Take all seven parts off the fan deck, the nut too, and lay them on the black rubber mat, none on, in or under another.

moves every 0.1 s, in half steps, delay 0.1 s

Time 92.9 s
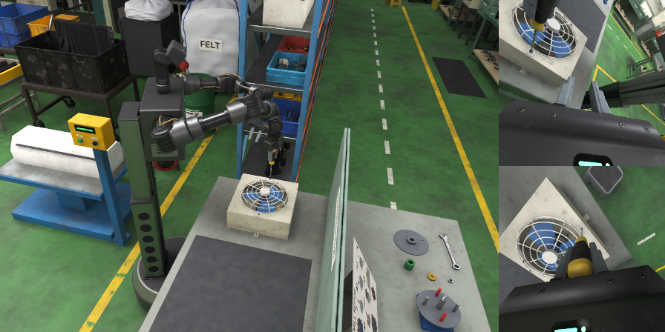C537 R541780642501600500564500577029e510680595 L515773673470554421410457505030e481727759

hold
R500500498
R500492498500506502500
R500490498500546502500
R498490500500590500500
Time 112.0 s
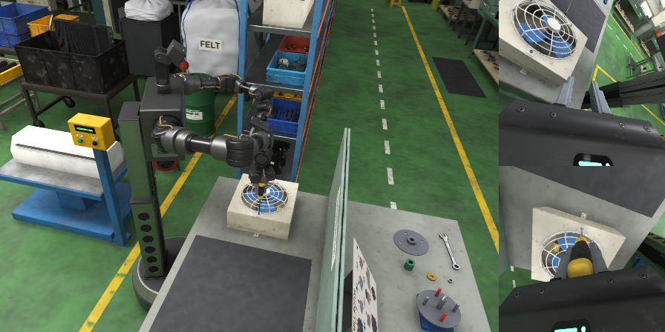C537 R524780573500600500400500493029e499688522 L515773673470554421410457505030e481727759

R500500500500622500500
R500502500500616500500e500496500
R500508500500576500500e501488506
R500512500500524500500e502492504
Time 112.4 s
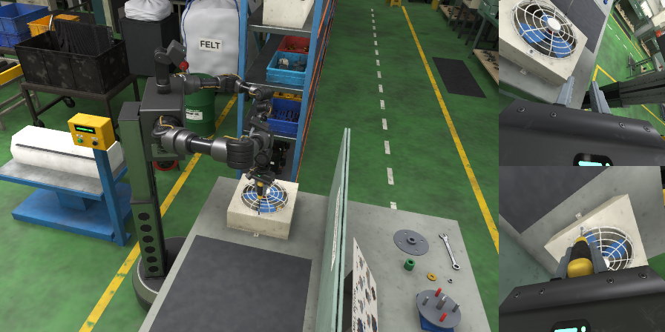C537 R524781573500600500429500570029e499688523 L515773673470554421410457505030e481727759

R500512500500458500500e502498502
R500508500500408500500e502496504
R500510498500382502500e500502498
R500510498500376502500
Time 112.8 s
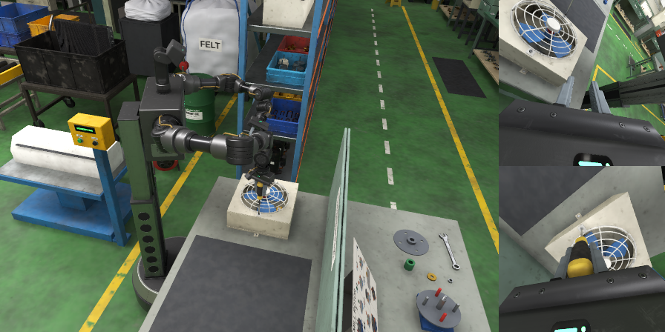C537 R524781573500600500404500529029e499687523 L515773673470554421410457505030e481727759

R500510498500376500500
R498510498500374500500
R498510498500374500500e500494502
R500510498500374500500e500492502
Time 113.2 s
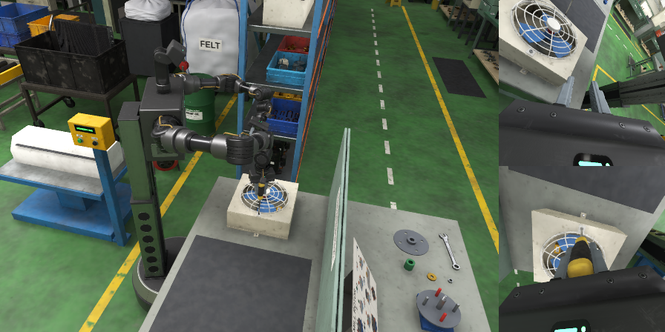C537 R524781573500600500410500456029e499686524 L515773673470554421410457505030e481727759

R500510498500376500500e500492502
R500510496500374500500e500494502
R500510496500374500500e500494502
R502510498500374500500e500496500
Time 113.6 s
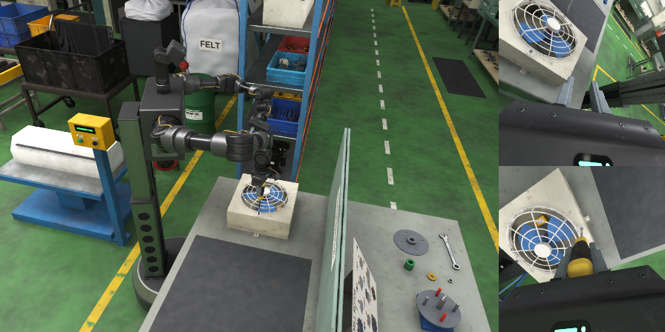C537 R523781573500600500474500403029e499684524 L515773673470554421410457505030e481727759

R502510498500374500500e501512494
R502510498500374500500
R502510498502374500500
R502510498502374500500
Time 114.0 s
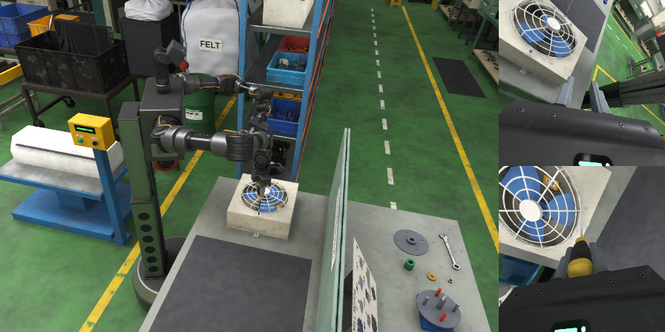C537 R524781572500600500565500424029e499684524 L515773673470554421410457505030e481727759

R502510498502374500500
R502510498500374500500
R502510500500374500500
R502510500502374500500
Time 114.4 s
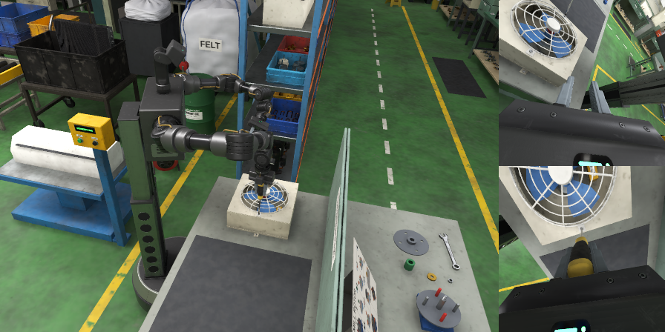C537 R524781572500600500599500488029e499683525 L515773673470554421410457505030e481727759

R502510500502374500500e501516492
R502510500502380500500
R500510500502420500500
hold
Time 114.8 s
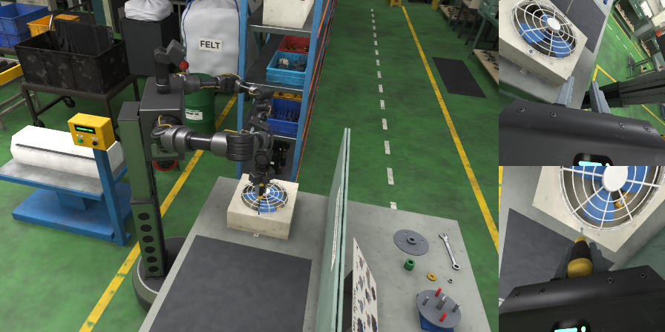C537 R524781572500600500574500567029e499684524 L515773673470554421410457505030e481727759

R500510500
hold
hold
R500500500
R500492500502506500500
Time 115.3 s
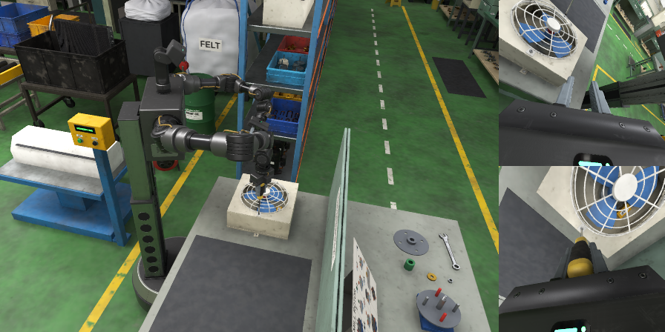C537 R524781572500600500573500569029e499684524 L515773673470554421410457505030e481727759

R500490500500544500500
R498492500500590500500
R498496500500618500500
R498500500500624500500e498508496
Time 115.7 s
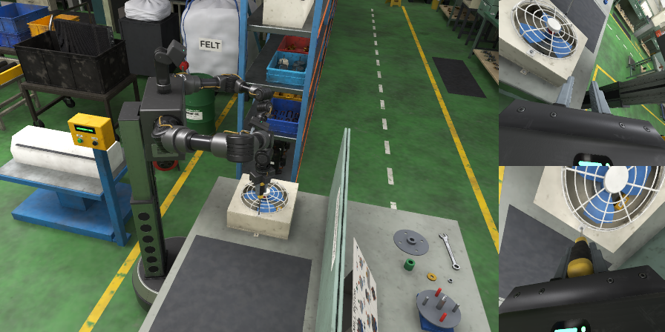C537 R524779572500600500594500535029e498685523 L515773673470554421410457505030e481727759

R500500500500622500500
R500500500500624500500
R498500500500624500500
R498500502498624500500e502506498
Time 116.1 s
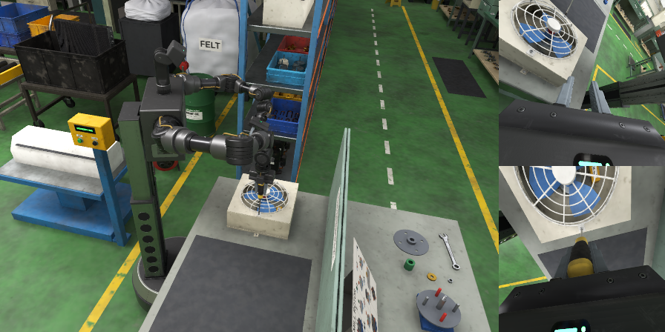C537 R524779572500600501582500443029e498687522 L515773673470554421410457505030e481727759

R498500502498624500500
R500498502500624500500
R500500500500624500500e499506494
R500500500500622500500e500498500
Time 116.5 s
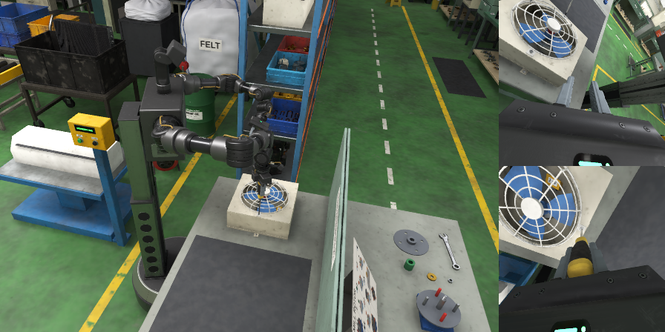C537 R524779573500600500521500402029e498689522 L515773673470554421410457505030e481727759

R498500500500622500500e501488508
R498500502500622500500
R500500502500624500500e500498500
R500500500500624500500
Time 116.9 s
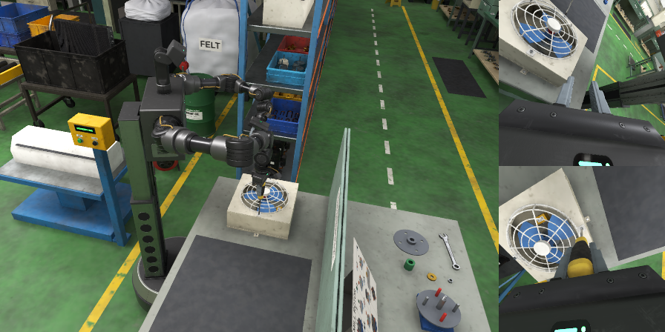C537 R524780573500600500440500420029e498688522 L515773673470554421410457505030e481727759

R500500500500624500500
R500500500500624500500e502504502
R500500500500622500500e501486508
R500498500500622500500
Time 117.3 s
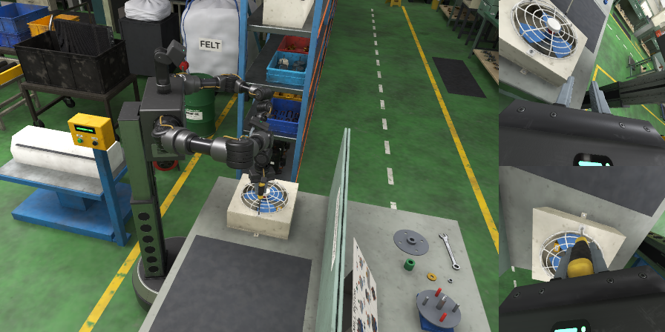C537 R524780572500600500400500494029e499688522 L515773673470554421410457505030e481727759

R500498502500622500500
R500500500500616500500e500510496
R500508498500576500500
R500516500502524500500
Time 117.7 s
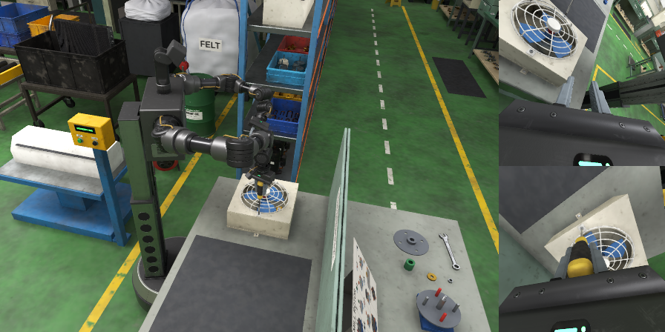C537 R524780573500600500426500568029e499689522 L515773673470554421410457505030e481727759

R500512500502458500500
R500508500500408500500e502494504
R500508500500382500500e501490506
R500508500500374500500e501488508
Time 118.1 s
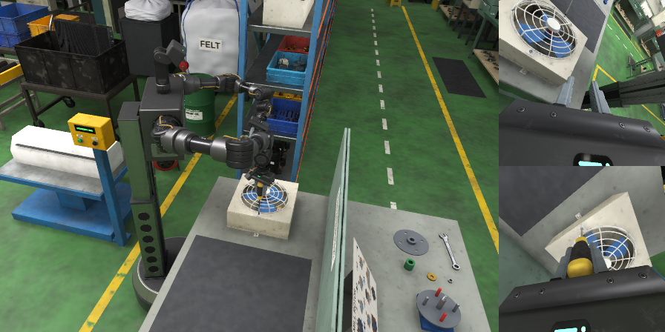C537 R524781573500600500404500529029e499688523 L515773673470554421410457505030e481727759

R500508500500376500500
R500508498500374500500
R500508498500374500500
R500508498500374500500
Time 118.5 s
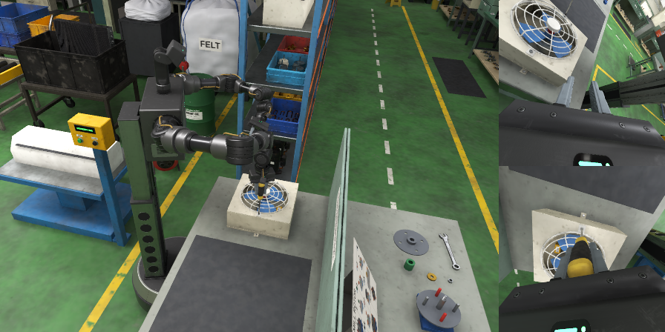C537 R524781573500600500415500447029e499686523 L515773673470554421410457505030e481727759

R500508498500374500500
R500508498500374500500
R500508498500376500500
R500508498500374500500e500492502
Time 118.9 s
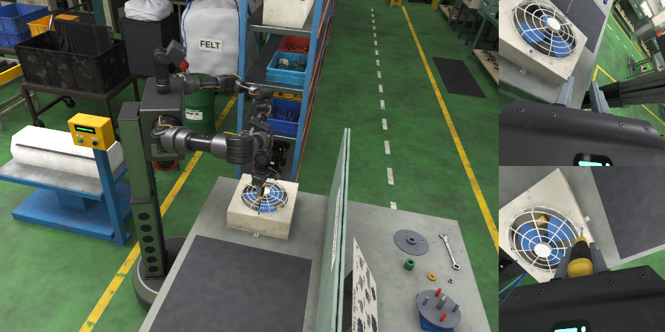C537 R524781573500600500474500403029e499686524 L515773673470554421410457505030e481727759

R500508496500374500500e500490504
R500508496500374500500e500492504
R502508498500374500500e502496504
R502510498500374500500e502504500
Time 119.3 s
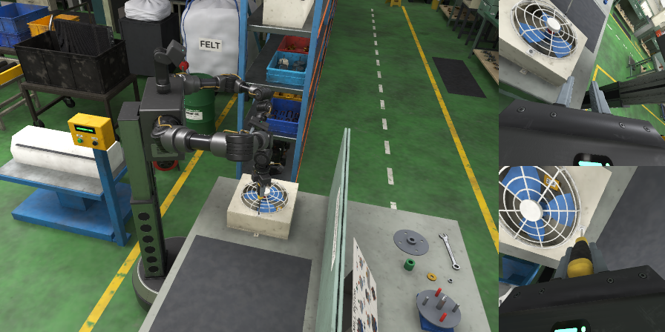C537 R524781572500600500557500417029e499683524 L515773673470554421410457505030e481727759

R502510498500376500500e502514496
R502510498502374500500e500510496
R502510498502374500500
R502510498502374500500
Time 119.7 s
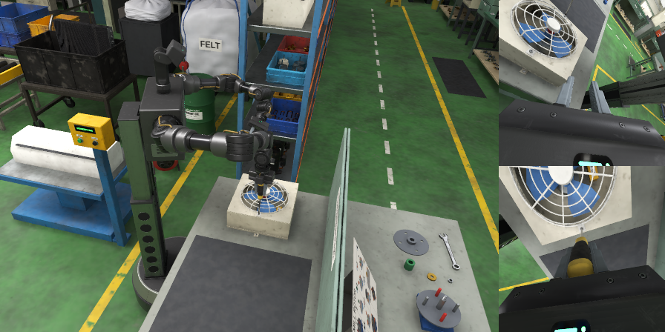C537 R524781572500600500599500488029e499684524 L515773673470554421410457505030e481727759

R502510500500374500500
R502510500500382500500e501492506
R502510500500422500500e502494504
hold
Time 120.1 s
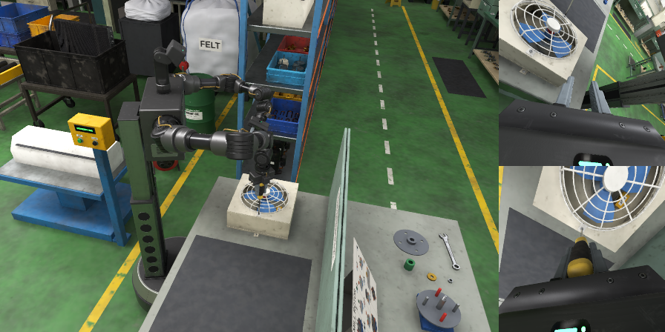C537 R524780572500600500577500564029e499682525 L515773673470554421410457505030e481727759

R500510498502492500500
hold
hold
hold
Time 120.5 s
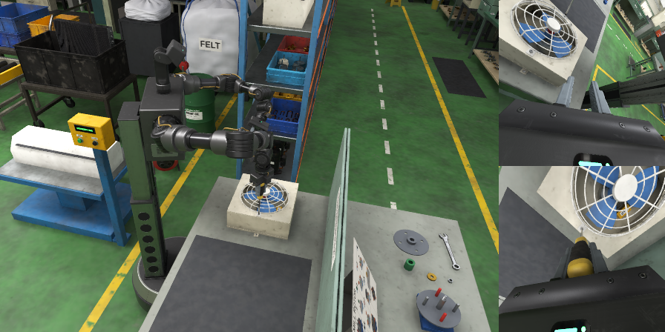C537 R524780572500600500572500569029e498682525 L515773673470554421410457505030e481727759

R500500500
R500492500500506500500
R500490500500546500500
R500492500500592500500
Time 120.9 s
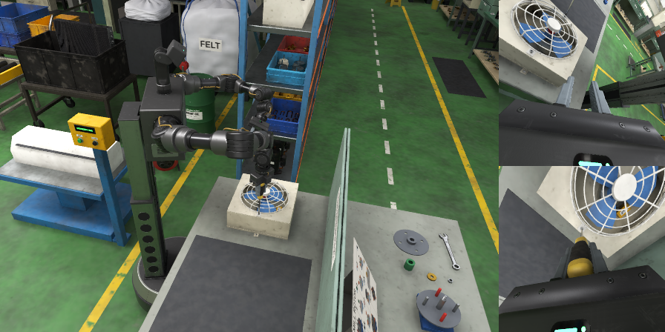C537 R524780572500600500580500561029e498682525 L516773673470554421410457505030e481727759

R498496500500618500500e499506494
R498498500500624500500
R498500500500622500500
R498502500500622500500e500508498
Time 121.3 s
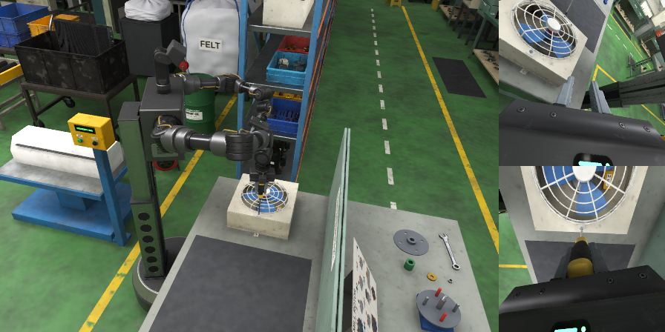C537 R524779572500600500598500482029e498684523 L515773673470554421410457505030e481727759

R500500500500624500500
R500500500500624500500
R498500502500622500500
R498500502500622500500e502506500
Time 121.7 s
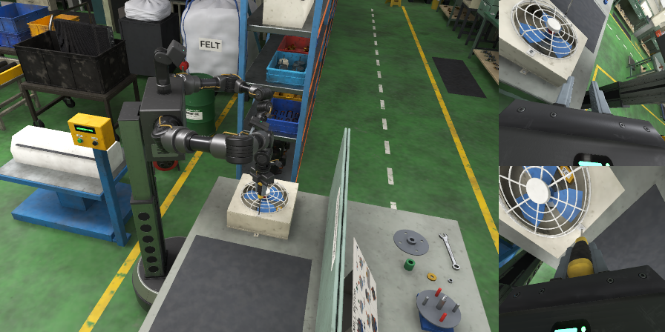C537 R524779572500600501551500414029e498686522 L515773673470554421410457505030e481727759

R498500500500622500500
R500500502500622500500
R500500502500622500500
R500500502500624500500e502504502
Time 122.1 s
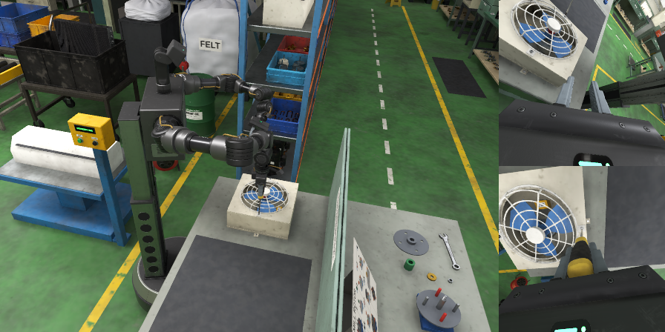C537 R524780573500600500469501405029e498688522 L515773673470554421410457505030e481727759

R500498500500624500500
R500498500500622502500
R500500500500622502500e502494504
R500502500500624500500
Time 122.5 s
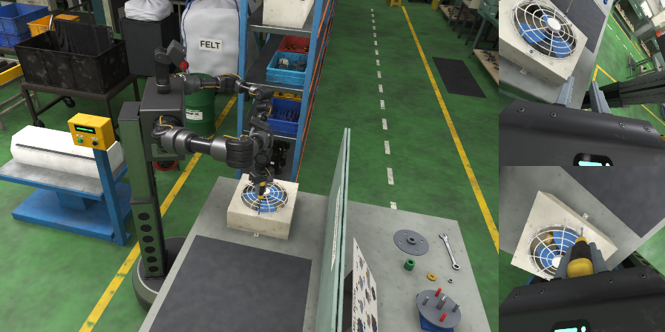C537 R524780573500600500404500472029e498688522 L515773673470554421410457505030e481727759

R500500500500624500500e500494502
R500498500500624500500
R500498500500624500500
R500502500500616500500e500508498
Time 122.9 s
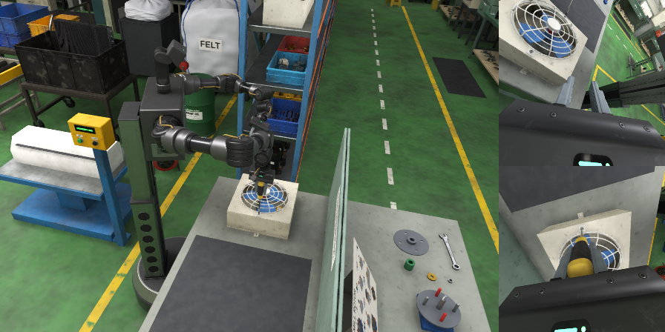C537 R524779573500600500411500545029e498689522 L515773673470554421410457505030e481727759

R500508500500574500500
R500514500500524500500
R500512500500458500500
R500508500500408500500
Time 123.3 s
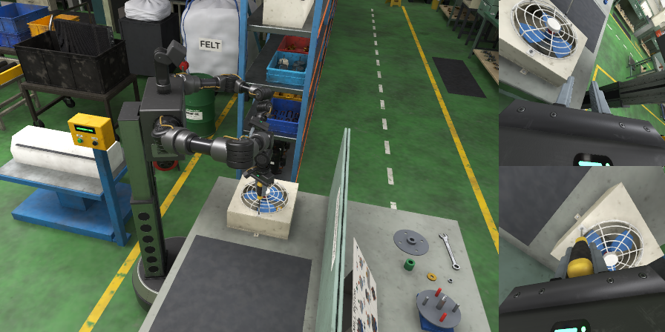C537 R524780573500600500423500564029e499689522 L515773673470554421410457505030e481727759

R500508500500380500500e502496504
R500508500500376500500e501492506
R500508498500374500500e501494506
R500508498500376500500e500494502
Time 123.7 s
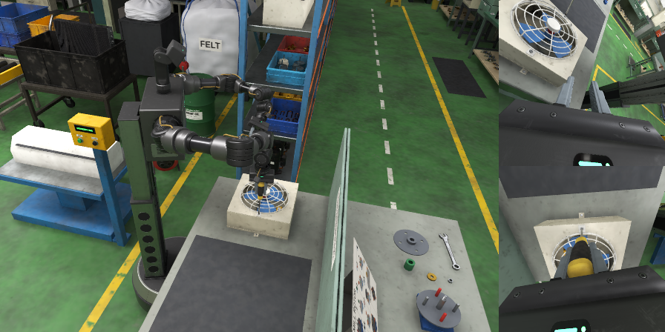C537 R524780573500600500401500486029e499688523 L515773673470554421410457505030e481727759

R500508498500376500500e500492502
R500508498500374500500e502504502
R500508498500374500500e500504498
R500508498500376500500
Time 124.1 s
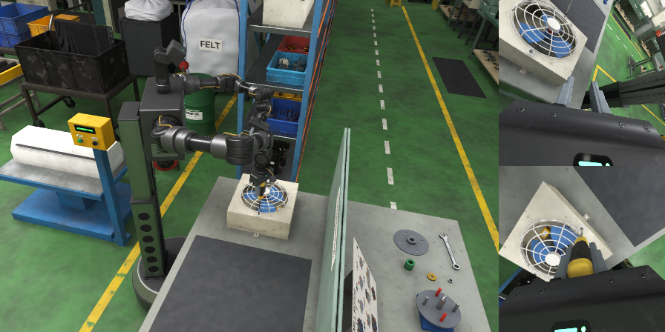C537 R524780573500600500445500417029e499687523 L515773673470554421410457505030e481727759

R500508498500372500500
R500508498500374500500e502496504
R500508498500374500500e500492502
R500510498500376500500e500492502
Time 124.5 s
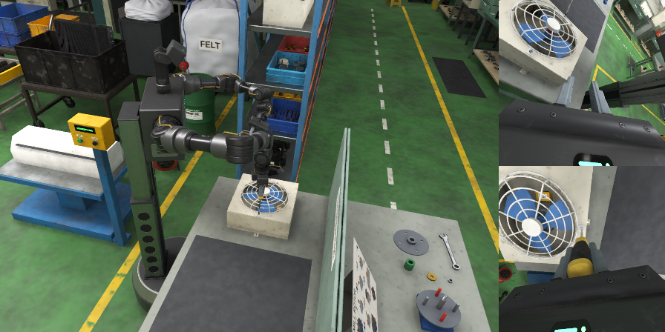C537 R524780573500600500538500407029e499685524 L515773673470554421410457505030e481727759

R502508498500374500500e500492502
R502508498500374500500e500492502
R502510498500374500500e500496500
R502510498502374500500e500500500
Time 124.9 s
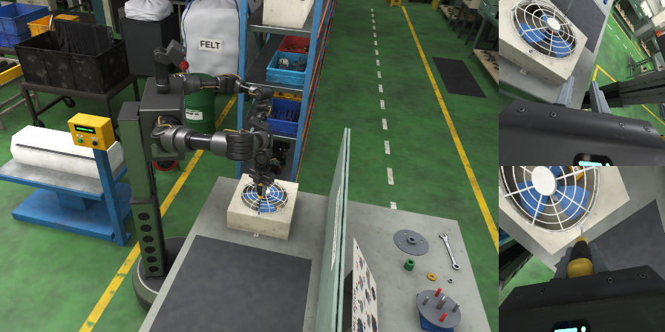C537 R524780572500600500595500467029e499683525 L515773673470554421410457505030e481727759

R502510498502374500500e500502500
R502510500500374500500e502514496
R502510500500374500500e503518494
R502510500502382500500e501512494
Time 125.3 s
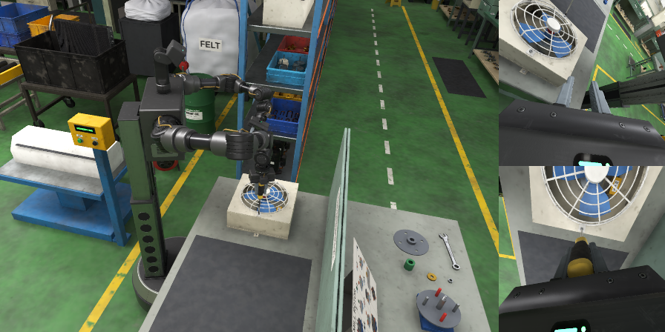C537 R524780573500600499591500541029e499684524 L515773673470554421410457505030e481727759

R502510498502422500500
hold
hold
hold
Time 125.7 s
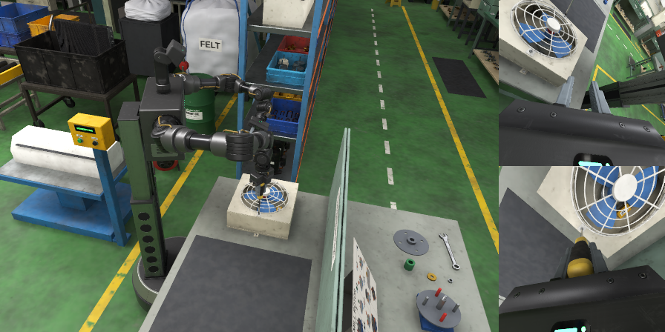C537 R524780572500600500573500569029e499684524 L515773673470554421410457505030e481727759

R500500500
R500492500500506500500
R500490500500546500500
R500492500500590500500
R498496500500616500500e499506494
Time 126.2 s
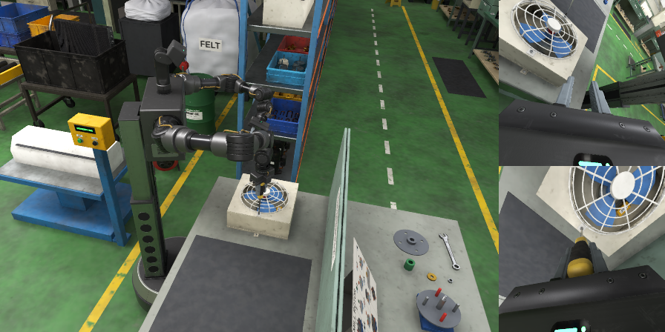C537 R524779572500600500585500553029e498684524 L515773673470554421410457505030e481727759

R498498500500622500500
R498500500500622498500
R500502500500624500500
R500500500500624500500e500506498
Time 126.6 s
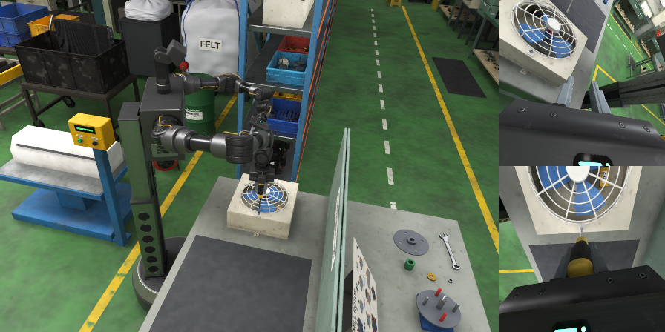C537 R524779572500600500596500472029e498686522 L515773673470554421410457505030e481727759

R498500502500624500500
R498500502500624500500
R498500500500622500500
R500500500500622500500e500502500
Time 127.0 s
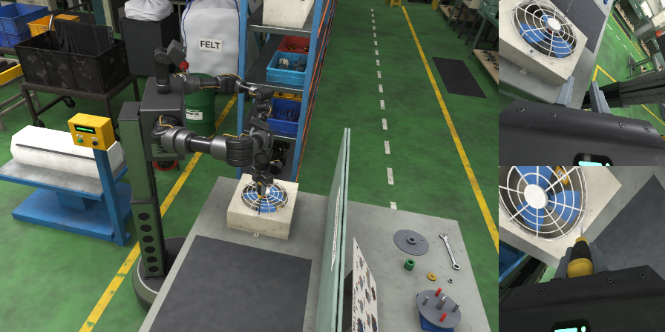C537 R524779572500600500541500409029e498688522 L515773673470554421410457505030e481727759

R500500500500624500500
R500500502500622500500e501490506
R500498502500622500500
R500498502500624500500e501492506
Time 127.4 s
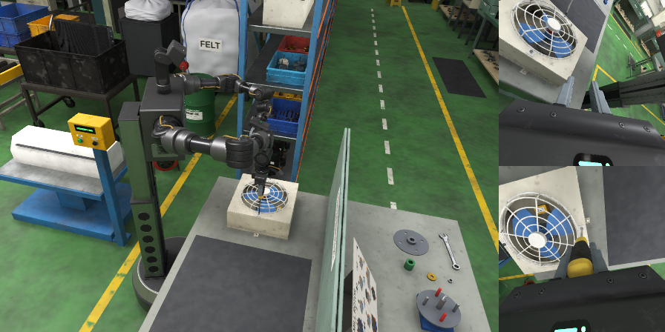C537 R524779572500600500459500409029e498687522 L515773673470554421410457505030e481727759

R498500500500624500500
R500500500500624500500
R500500500500622500500
R500500500500624500500e501490506
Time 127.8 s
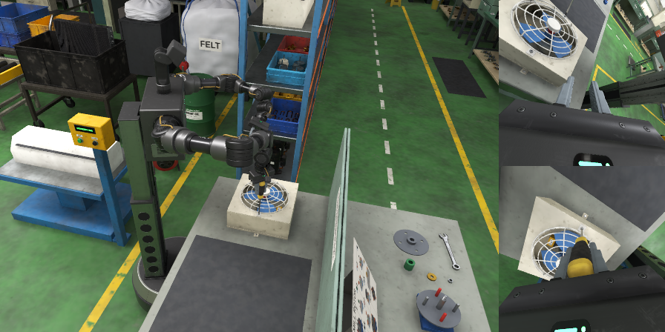C537 R524779573500600500404500472029e498689522 L515773673470554421410457505030e481727759

R500500500500622502500
R500498500500622500500e500494502
R500500500500616500500
R500508500500576500500
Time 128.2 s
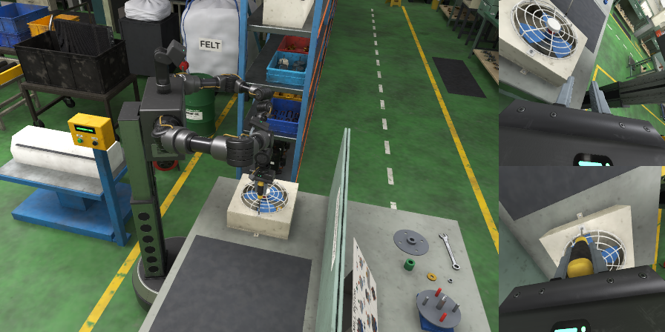C537 R524779573500600500421500561029e499688522 L515773673470554421410457505030e481727759

R500514500502524500500
R500512500502458500500
R500508500500408500500e502494504
R500508500500382500500e501490506
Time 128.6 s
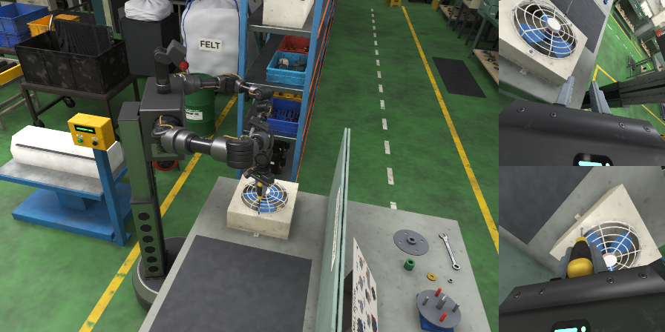C537 R524780573500600500418500557029e499688522 L515773673470554421410457505030e481727759

R500508500500376500500e501488508
R500508500500374500500
R498508498500374500500
R498508498500374500500
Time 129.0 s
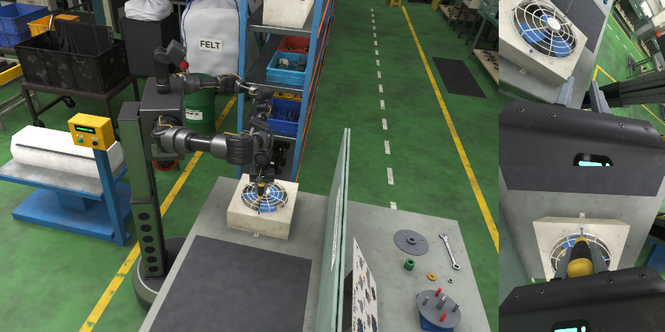C537 R524780573500600500403500476029e499686523 L515773673470554421410457505030e481727759

R500508498500374500500
R500508498500376500500
R500510498500376500500
R500510498500374500500
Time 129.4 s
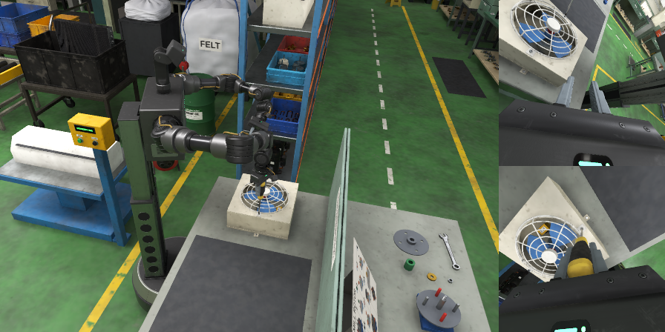C537 R524780573500600500454500411029e499685523 L515773673470554421410457505030e481727759

R500508498500374500500e500494502
R502510496500376500500e500490504
R502510496500376500500e500492504
R502510498500372500500e502496504
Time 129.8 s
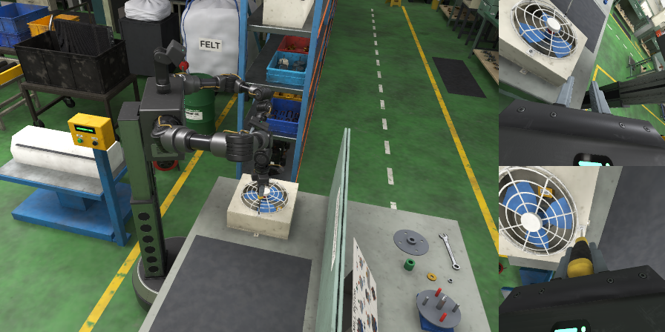C537 R524780573500600500537500407029e498683524 L515773673470554421410457505030e481727759

R502510498500374500500e501510494
R502510498500374500500e501514492
R502510498502374500500e500508496
R502510498502376500500e500498502
